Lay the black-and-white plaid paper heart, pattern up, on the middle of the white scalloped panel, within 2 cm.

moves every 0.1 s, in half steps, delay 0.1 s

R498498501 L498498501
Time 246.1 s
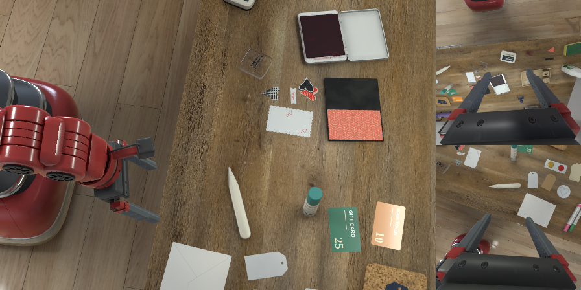C566 R476782356543590508509504400080e401738357 L509738490500600500515500599080e463676506

R498502501 L498502501
R498516501e504520503 L498516501e503518496
R498534501e504538503 L498536501e503536496
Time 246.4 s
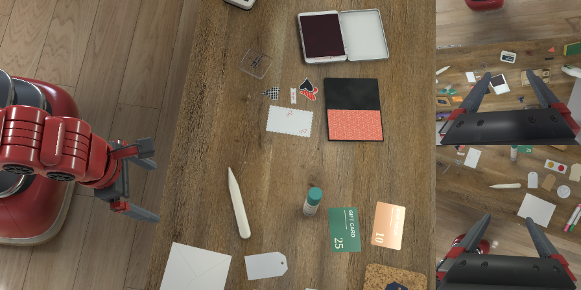C566 R476782356543590508509504400080e401738357 L510738490500600500515500599080e463676506

R498550501e505554502 L498552501e503552496
R500556500e505560502 L498558501e501558497
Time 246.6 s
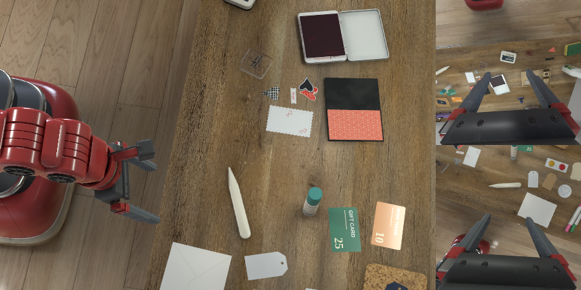C566 R476785356543590508509504400080e401740357 L509741491500600500515500599080e463679506

R500552500e505558502 L497552499e501554497
R498536501e503544501 L496536500
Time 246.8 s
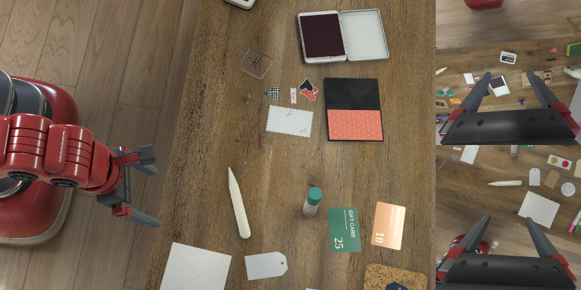C566 R476789356543590508509504400080e401745357 L510746490500600500516500599080e463683506

Re503524501 L496518502
Re503508501 Le501504497
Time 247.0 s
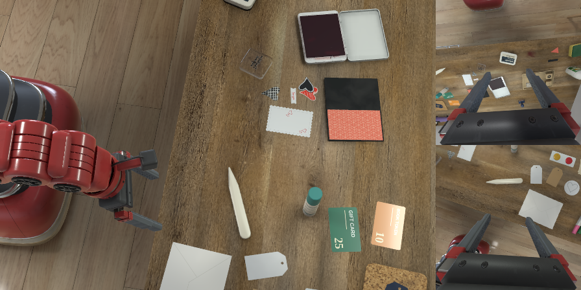C566 R476793356543590508509504400080e401749357 L510750490500600500516500599080e463687506

hold
R498502501
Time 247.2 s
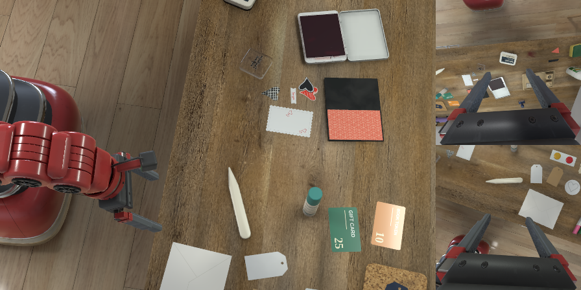C566 R476794356543590508509504400080e401750357 L510750490500600500516500599080e463688506

hold
L497498499
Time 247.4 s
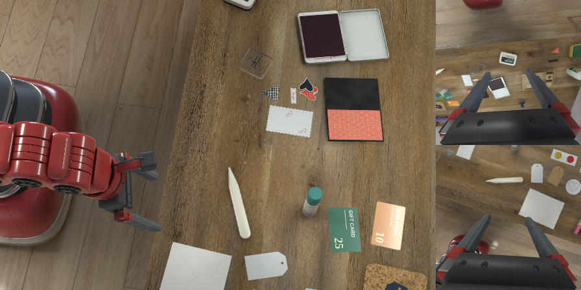C566 R476794356543590508509504400080e401750357 L509751491500600500515500599080e463688506

R499498503502500499460
R513502525514502488460
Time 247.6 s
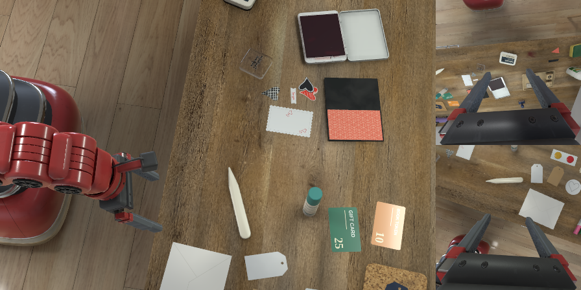C566 R476794356543590508509504400080e401750357 L510751490500600500516500599080e463688506

R531504552530504476460
R543504572544506467460
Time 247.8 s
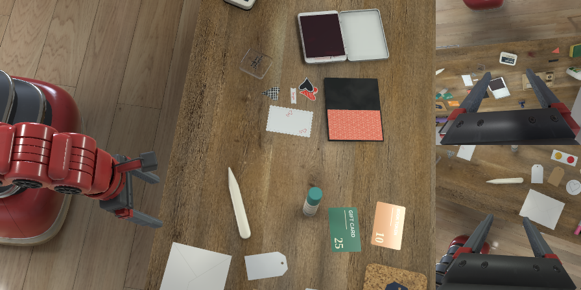C566 R477794357544589509509506401060e401751357 L509750490500600500516500599080e463688506

R550500585552510460460
R551496586555512459469
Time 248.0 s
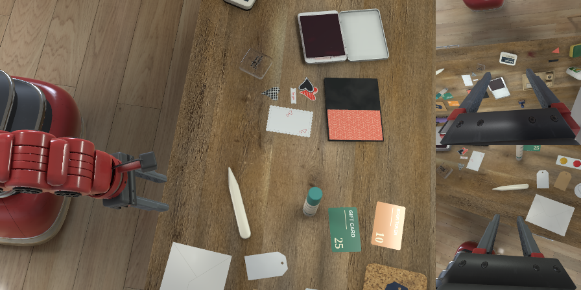C566 R480795362551584518508516402031e399755357 L509751490500600500516500599080e463688506

R550492589557514458500
R551490586558516459500
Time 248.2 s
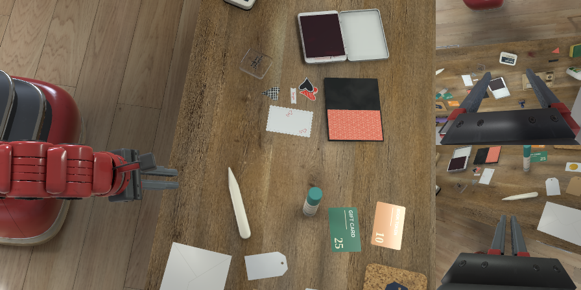C566 R485795369560575528508529405003e397761358 L509751490500600500516500599080e463688506

R549490587559518461500
R549492587559520461500
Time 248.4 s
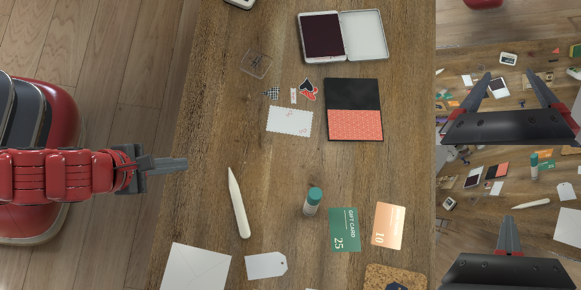C566 R489795376569562536508543410000e395767360 L509750490500600500516500599080e463688506

R550490585559522461500
R549494583558526464500e492600598
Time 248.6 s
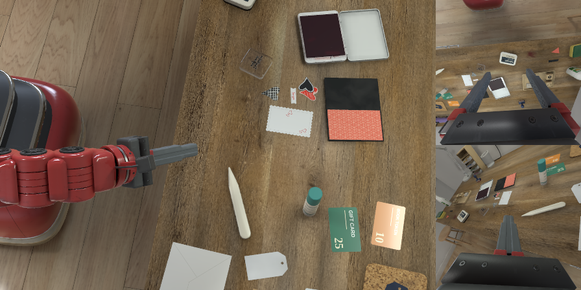C566 R493794383577549542509556418000e394775365 L509751490500600500516500599080e463688506

R550496580559530466500
R551500579557534471500
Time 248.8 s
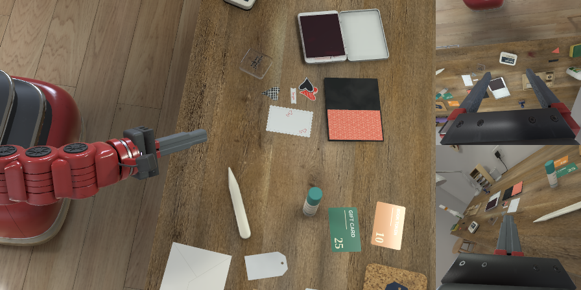C566 R498794390584534543511568427000e393782371 L509751490500600500516500599080e463688506

R551506579557538475500
R553512578556542483500
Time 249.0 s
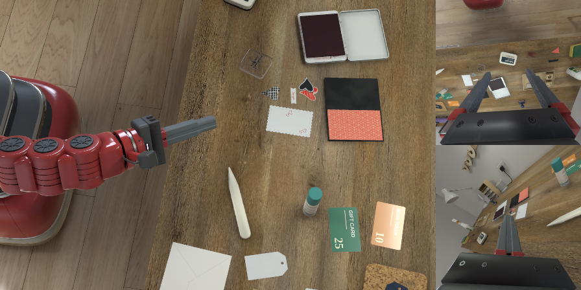C566 R502793396589519540511578438000e393789380 L509751490500600500516500599080e463688506

R557516577555546490500
R556524575553548502500
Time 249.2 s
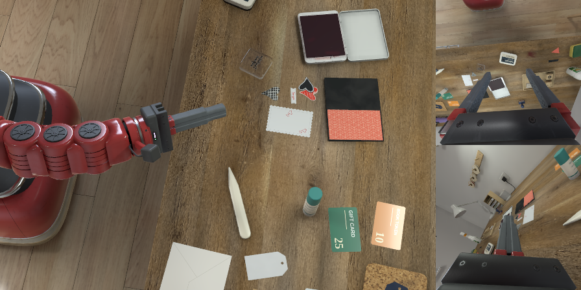C566 R507794402594508533510586450000e394794391 L509751491500600500516500599080e463688506

R556532570550548510500e534510642
R548532563543542514500
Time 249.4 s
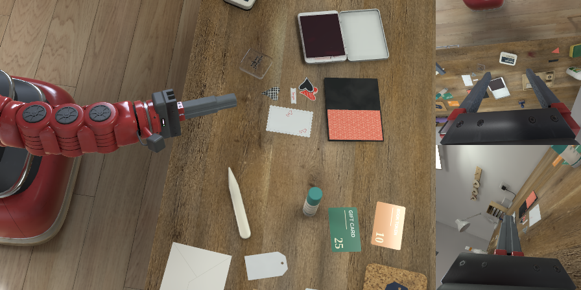C566 R512796408597503522505593463000e396797401 L510751491500600500516500599080e463688506

R541530553538536517500
R537528546532532519500
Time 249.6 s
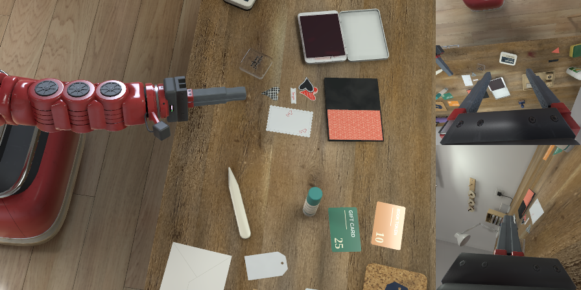C566 R516799413599505510498597475000e399797412 L510751490500600500516500599080e463688506

R533524539527526522500
R531518534522520520500
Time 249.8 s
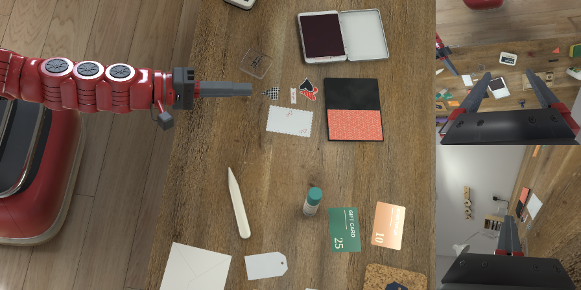C566 R519802416600510502491598485000e402795423 L510751491500600500516500599080e463688506

R524520526517516520500
R522520525517514520500
